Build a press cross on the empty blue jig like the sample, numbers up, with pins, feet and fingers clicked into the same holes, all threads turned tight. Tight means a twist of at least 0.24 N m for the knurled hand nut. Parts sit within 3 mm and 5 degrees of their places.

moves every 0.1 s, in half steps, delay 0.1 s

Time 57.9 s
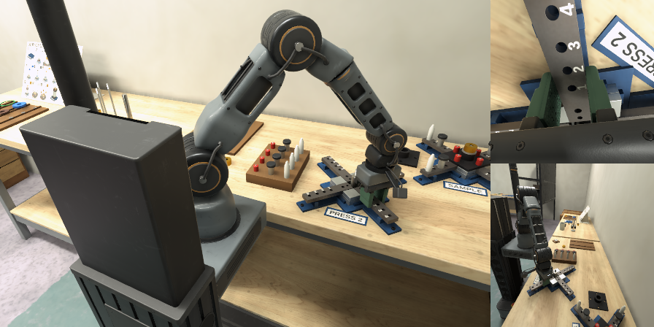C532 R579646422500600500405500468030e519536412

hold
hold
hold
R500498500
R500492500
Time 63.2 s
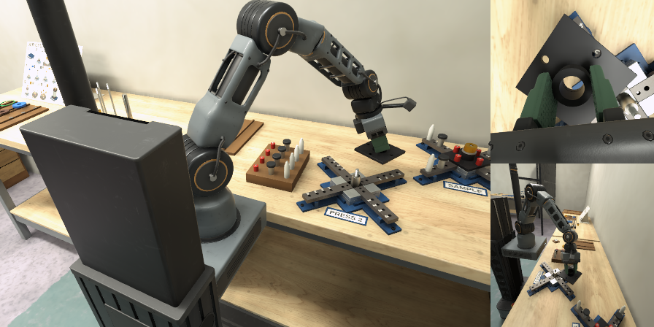C532 R591622455542591493481501402038e509532425

R416496427500532502500
R431518440500528502500
R462530464498518500500
R489532487
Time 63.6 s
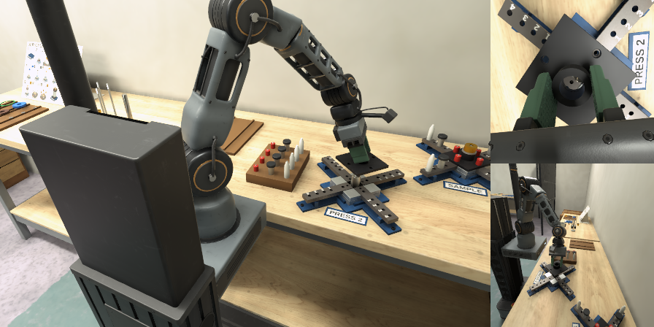C532 R575622441539591484461500408038e497524417

R498526500
R500516500
R500512500
R500512500
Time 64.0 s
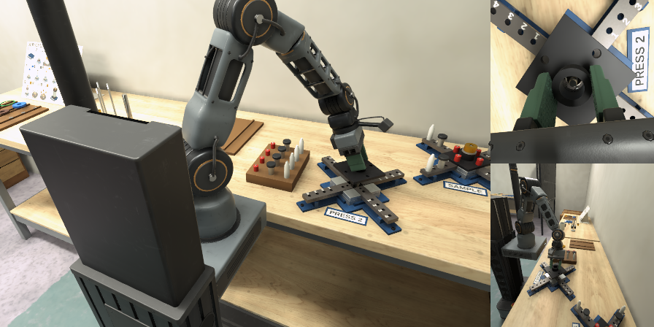C532 R574627440539591483459500409038e499525418

R500510500
R498506500
hold
R500502500
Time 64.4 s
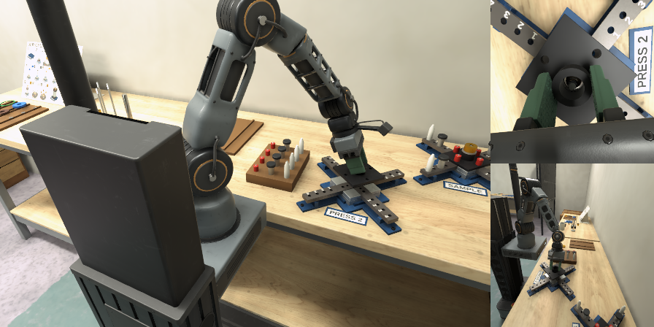C532 R574630440539591483459500409038e500526419

hold
hold
hold
R498500504
R498504506502500500500
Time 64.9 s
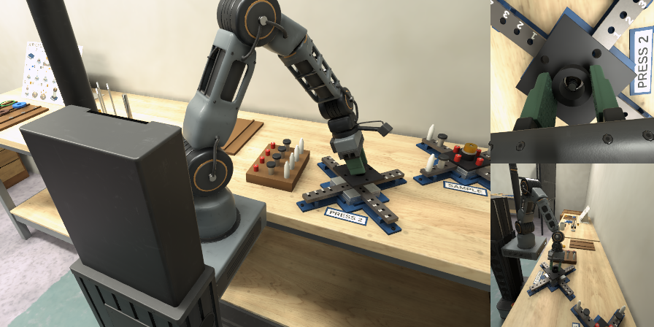C532 R574630440539591483459500409038e500526419

R498514504
R498524502
R500528500
R500526502
